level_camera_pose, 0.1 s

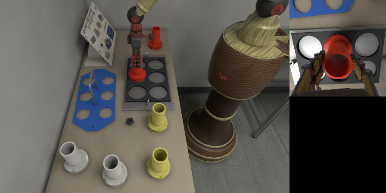R -41 732 880, 0 100 -1, -2 1 100, 64. Base. Camera 895, 1 77 64, 100 -1 0
R490683470500600499498501600064 B500500500

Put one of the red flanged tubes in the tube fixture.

R490683470500600499498501600055
